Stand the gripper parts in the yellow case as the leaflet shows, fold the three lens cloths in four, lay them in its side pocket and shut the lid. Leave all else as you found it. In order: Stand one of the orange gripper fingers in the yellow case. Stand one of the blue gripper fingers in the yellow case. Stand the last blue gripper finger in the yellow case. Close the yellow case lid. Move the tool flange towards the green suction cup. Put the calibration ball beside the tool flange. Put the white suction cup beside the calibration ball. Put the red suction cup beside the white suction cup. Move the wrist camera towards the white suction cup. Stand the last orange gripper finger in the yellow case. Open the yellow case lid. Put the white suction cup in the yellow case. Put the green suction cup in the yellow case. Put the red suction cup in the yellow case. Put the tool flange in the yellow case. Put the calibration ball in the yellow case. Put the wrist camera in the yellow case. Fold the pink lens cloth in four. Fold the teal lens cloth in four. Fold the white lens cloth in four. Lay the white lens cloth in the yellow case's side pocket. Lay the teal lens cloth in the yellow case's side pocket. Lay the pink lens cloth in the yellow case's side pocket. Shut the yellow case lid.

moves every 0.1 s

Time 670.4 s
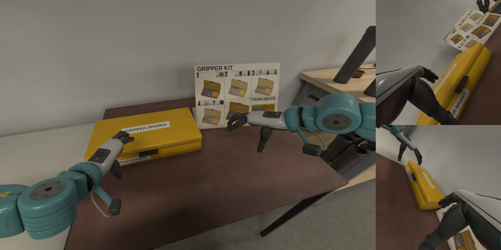C541 R546584330479596516423474558096t515488623i521605625m504606625e631540264 L450591316497585553486552416096t515513623i521395624m504394626e379545250 E486541

L479491490501504501500
L476491490496505501500
L475491491493505500500e484481462
L475491491492505500500e487482462
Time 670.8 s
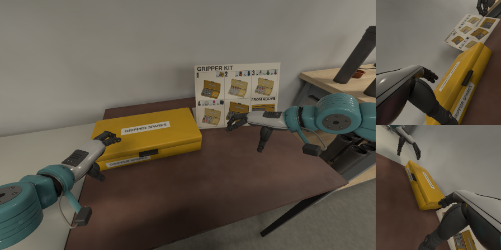C541 R546584330479596516423474558096t515488623i521605625m504606625e631540264 L440587312499586550479549415096t515513623i521395624m504394626e372540235 E486541

L476491490492506500500e490484462
L476492490492506501500
L475492491492506501500
L475491491491506501500
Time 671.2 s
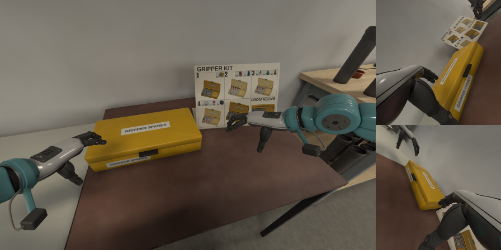C541 R546585330479596516423474558096t515488623i521605625m504606625e631540264 L430584307502592540471538412096t515513623i521395624m504394626e368535219 E486541

L476491491492505500500
L476491491492505500500
L475492491492506501500
L477492492492506501500
